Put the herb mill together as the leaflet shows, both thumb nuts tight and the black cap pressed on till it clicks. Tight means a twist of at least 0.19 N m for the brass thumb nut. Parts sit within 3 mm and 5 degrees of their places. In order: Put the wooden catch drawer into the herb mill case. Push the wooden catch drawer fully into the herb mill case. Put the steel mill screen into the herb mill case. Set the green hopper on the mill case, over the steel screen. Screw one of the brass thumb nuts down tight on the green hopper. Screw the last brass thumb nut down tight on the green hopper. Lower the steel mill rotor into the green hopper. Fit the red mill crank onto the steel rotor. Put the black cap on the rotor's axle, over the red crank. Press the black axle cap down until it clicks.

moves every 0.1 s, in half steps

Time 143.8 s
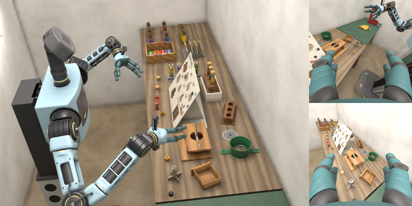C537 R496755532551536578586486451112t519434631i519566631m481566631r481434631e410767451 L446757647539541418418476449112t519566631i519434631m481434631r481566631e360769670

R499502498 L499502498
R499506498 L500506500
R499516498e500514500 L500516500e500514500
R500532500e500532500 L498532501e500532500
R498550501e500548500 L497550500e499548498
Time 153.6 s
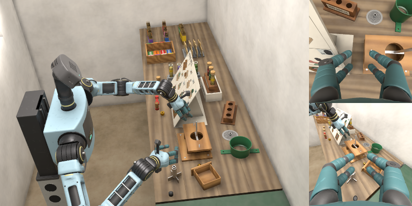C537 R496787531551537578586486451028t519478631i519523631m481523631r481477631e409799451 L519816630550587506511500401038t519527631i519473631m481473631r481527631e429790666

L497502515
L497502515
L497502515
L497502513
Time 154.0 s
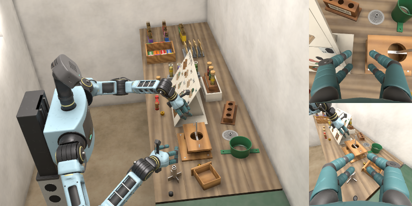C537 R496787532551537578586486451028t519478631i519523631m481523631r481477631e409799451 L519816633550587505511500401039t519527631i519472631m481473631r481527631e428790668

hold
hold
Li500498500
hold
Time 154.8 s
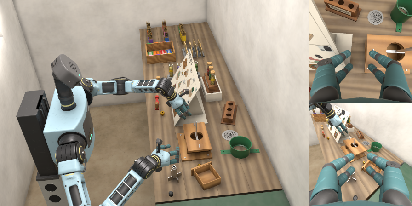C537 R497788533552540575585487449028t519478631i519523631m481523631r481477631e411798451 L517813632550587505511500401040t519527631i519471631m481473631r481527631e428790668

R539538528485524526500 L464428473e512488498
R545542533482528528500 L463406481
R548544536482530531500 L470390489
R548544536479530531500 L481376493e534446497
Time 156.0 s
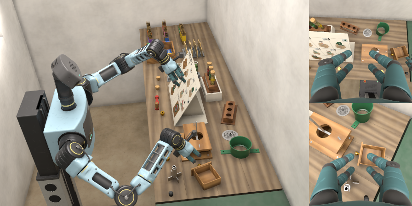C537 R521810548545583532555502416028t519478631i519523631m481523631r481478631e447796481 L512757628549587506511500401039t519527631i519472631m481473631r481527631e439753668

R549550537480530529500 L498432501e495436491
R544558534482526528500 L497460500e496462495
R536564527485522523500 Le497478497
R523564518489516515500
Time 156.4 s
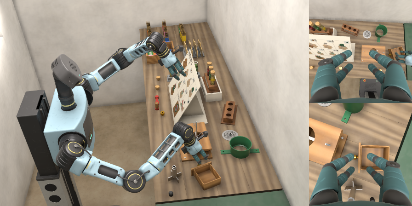C537 R529819553535592516541501409028t519478631i519523631m481523631r481478631e455791496 L512748628550587505511500401039t519527631i519472631m481473631r481527631e438745667

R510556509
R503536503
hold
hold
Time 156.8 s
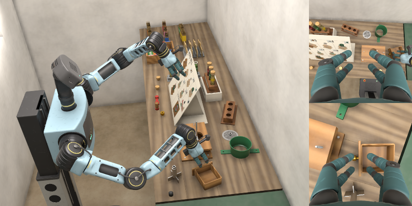C537 R530826554532594512538499407028t519478631i519523631m481523631r481478631e455792500 L512748628550587505511500401039t519527631i519472631m481473631r481527631e438744667

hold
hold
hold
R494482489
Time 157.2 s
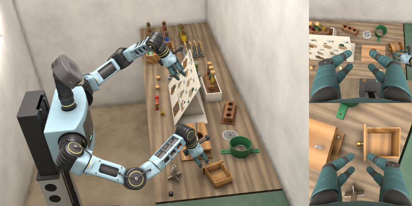C537 R530826554532594512538499407028t519478631i519523631m481523631r481478631e455792500 L512748628550587505511500401039t519527631i519472631m481473631r481527631e438744667

R486460477501500502500
R475436458
R466426443
R458452431
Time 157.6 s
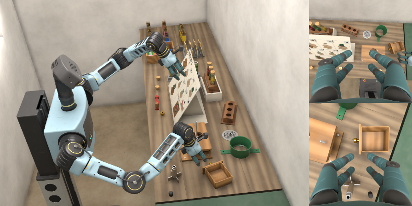C537 R527816547532594513538500407028t519478631i519523631m481523631r481478631e455791494 L512748628550587505511500401039t519527631i519472631m481473631r481527631e438744667

R456488428501502502500
R462518438
R473528455e472524463
R484524474
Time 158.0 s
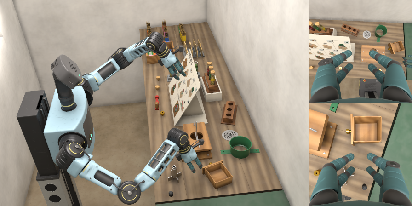C537 R521818538532594513537501407028t519478631i519523631m481523631r481478631e450794484 L512748628550587505511500401039t519527631i519472631m481473631r481527631e438744667

hold
hold
hold
hold
B503502500
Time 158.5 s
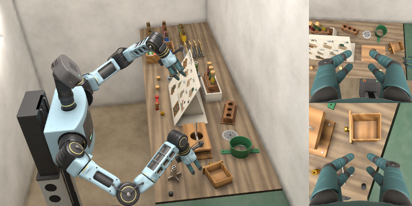C537 R521819537532594513537501407028t519478631i519523631m481523631r481478631e449795483 L512748628550587505511500401039t519527631i519472631m481473631r481527631e438744667

B513508500
B526517500
R504504505498500501500 B537524500
B541527500
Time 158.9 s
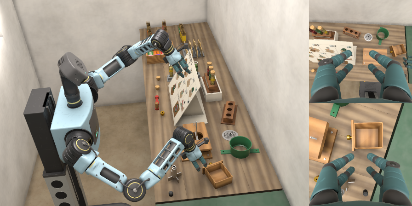C537 R530819544532594513537501407028t519478631i519523631m481523631r481478631e458795490 L521748635550586506511500401039t519527631i519472631m481473631r481527631e447744674

B540526500
B532521500
B521513500
hold
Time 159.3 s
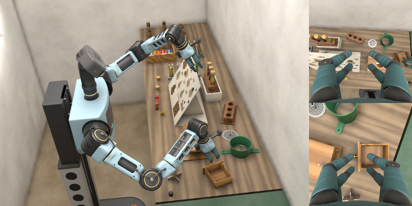C537 R544819555531594512537500407028t519478631i519523631m481523631r481478631e472795500 L535749646549587505511500401039t519527631i519472631m481473631r481527631e460744684

L492496494
hold
hold
hold
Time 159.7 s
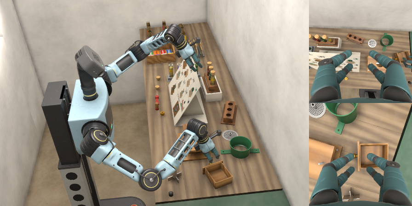C537 R543819554531594513537500407028t519478631i519523631m481523631r481478631e472795500 L534748645550587505511500401039t519527631i519472631m481473631r481527631e460744684

hold
hold
hold
hold
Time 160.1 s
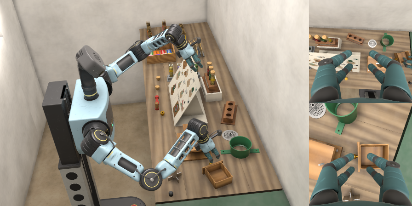C537 R543819554531594513537500407028t519478631i519523631m481523631r481478631e472795500 L534748645550587505511500401039t519527631i519472631m481473631r481527631e460744684

hold
R498516504
R496530508499498498500
R496542508
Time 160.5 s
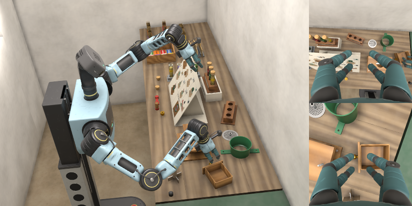C537 R543821554531594513537500407028t519478631i519523631m481523631r481478631e472795500 L535748645550587505511500401039t519527631i519472631m481473631r481527631e460744684

R498542504
R498530501
hold
hold
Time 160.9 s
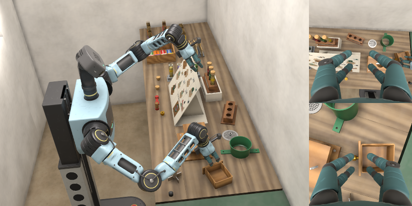C537 R543826555532594512538500407028t519478631i519523631m481523631r481478631e471797500 L535748645550587505511500401039t519527631i519472631m481473631r481527631e460744684

hold
hold
R501518502
R504534502
R504550502
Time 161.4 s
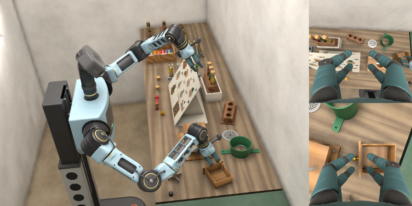C537 R544828555532594512538500407028t519478631i519523631m481523631r481478631e470797500 L534748645550587505511500401039t519527631i519472631m481473631r481527631e460744684

R503554500502500499500
R500552500
R498546501
R498532501
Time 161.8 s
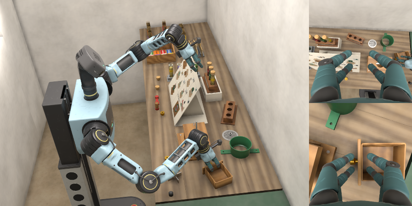C537 R544837555532594513538500407028t519478631i519523631m481523631r481478631e469800501 L535748645550587505511500401039t519527631i519472631m481473631r481527631e460744684

hold
hold
hold
hold
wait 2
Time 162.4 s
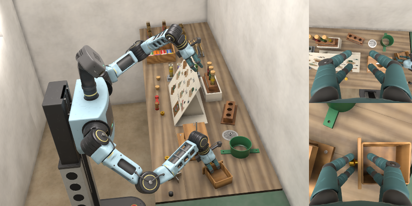C537 R544839556532594513538500407028t519478631i519523631m481523631r481478631e468800501 L535748645550587505511500401039t519527631i519472631m481473631r481527631e460744684

Rt500511500i500488500m500488500r500512500
Rt500506498i500490497m500490497r500510497
Rt500504500i500496500m500496500r500504500
Rt500503500i500496500m500496500r500504500
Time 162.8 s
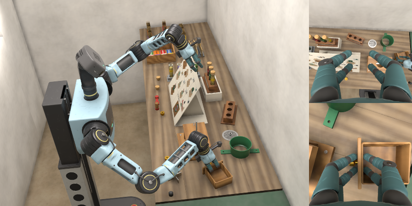C537 R544839556532594513538500407013t519485630i519514630m481514630r481486630e468800501 L535748645550587505511500401039t519527631i519472631m481473631r481527631e460744684

Rt500510497i500486495m500486495r500514495
Rt500503500i500497500m500497500r500503500
Rt500505498i500492497m500492497r500508497
R497496500t500511495i500482491m500482491r500518491
R497480500t500516492i500475486m500475486r500526486
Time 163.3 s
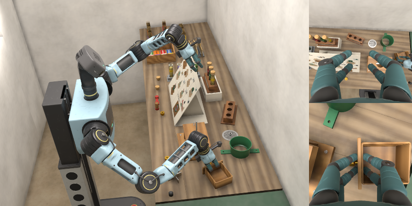C537 R544839556532594513538500407006t519489630i519511630m481511630r481489630e468800501 L535748645550587505511500401039t519527631i519472631m481473631r481527631e460744684

R497456500500498500500i500476487r500524487e507492502
R493430504500494500500i500476487r500524487
R485408510500490500500i500475486m500475486r500524486
R471392519500484500500
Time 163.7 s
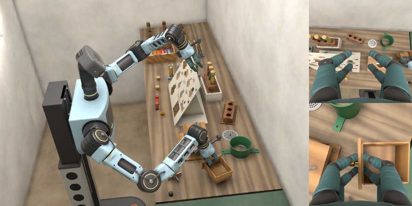C537 R543827556532594514541500409006t519489630i519511630m481511630r481489630e470798500 L535748645550587505511500401039t519527631i519472631m481473631r481527631e460744684

R458386527500476500500
R444396539500466500500
R432412546498458501500e515482508
R426436551498454501500e511486507
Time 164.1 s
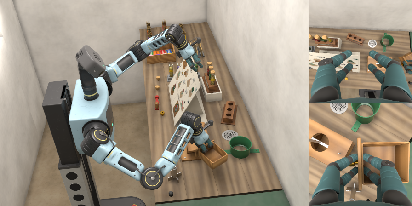C537 R534810563529594520557500418006t519489630i519511630m481511630r481489630e473793500 L535748645550587505511500401039t519527631i519472631m481473631r481527631e460744684

R423458554500450503500e509484498
R423476554501450502500e506486495
R421490552501450502500
R420496554501450502500
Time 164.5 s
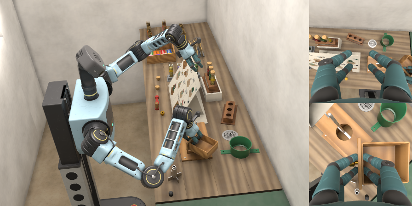C537 R523806570523594526575500434006t519489630i519511630m481511630r481489630e474791500 L535748645550587505511500401039t519527631i519472631m481473631r481527631e460744684

R421500555500450500500e507488499
R421500555500450500500e508488504
R421502555500450500500
R420502554500450503500
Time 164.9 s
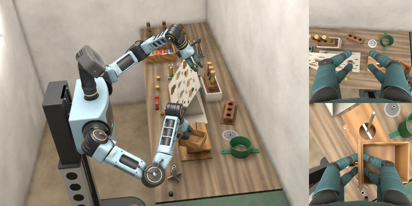C537 R509806581514594531592499460006t519489630i519511630m481511630r481489630e475790501 L535748645550587505511500401039t519527631i519472631m481473631r481527631e460744684

R421502555500450503500
R421504555501452502500
R423512554501452502500
R424532553500452500500
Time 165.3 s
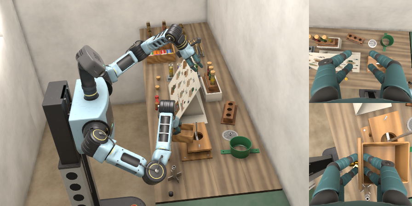C537 R496807590505594534599500486006t519489630i519511630m481511630r481489630e476791505 L535748645550587505511500401039t519527631i519472631m481473631r481527631e460744684

R427554550500454500500
R439576540500462500500
R456588529501474502500
R474594516e473540496
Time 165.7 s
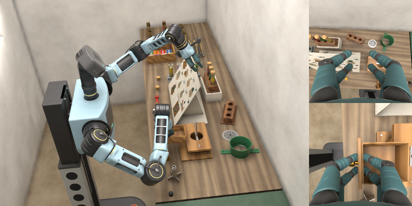C537 R488817596498594534600500506006t519489630i519511630m481511630r481489630e474795508 L534748645550587505511500401039t519527631i519472631m481473631r481527631e460744684

R487590506e471538490
R493576501502498499500
R496560498i500474485m500474485r500525486
R499538498
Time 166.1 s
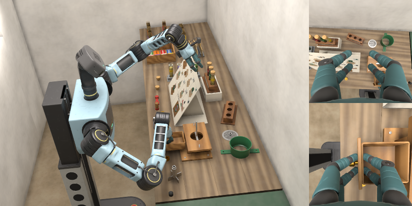C537 R486831597497594534600500508006t519489630i519511630m481511630r481489630e470800507 L535748645550587505511500401039t519527631i519472631m481473631r481527631e460744684

hold
R499506498500500500500
hold
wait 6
R497502500
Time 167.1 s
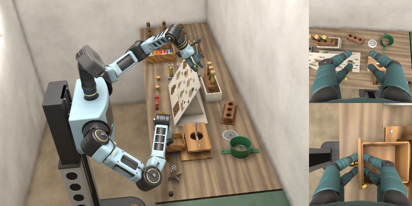C537 R486832597497594534600500508006t519489630i519511630m481511630r481489630e470801506 L535748645550587505511500401039t519527631i519472631m481473631r481527631e460744684

R494506502501504502500
R493508504503506503500
R495512504
R498514501
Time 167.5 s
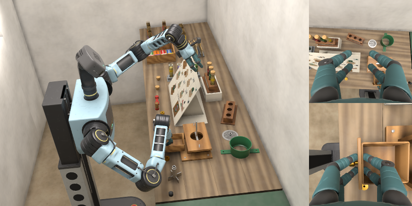C537 R486834597496594535600502506006t519489630i519511630m481511630r481489630e469801506 L535748645550587505511500401039t519527631i519472631m481473631r481527631e460744684

R503512500
R506510501
R508506501
R511504501
